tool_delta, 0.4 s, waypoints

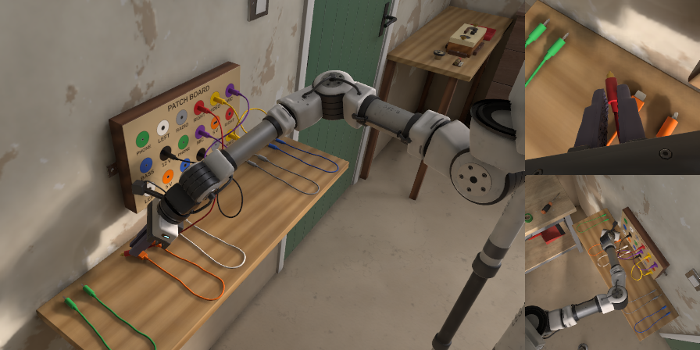R -244 720 664, -64 76 -12, -20 0 98, 12. Base. Camera 1608, 3 61 80, 100 -5 0

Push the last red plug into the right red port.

R488474490502506498488
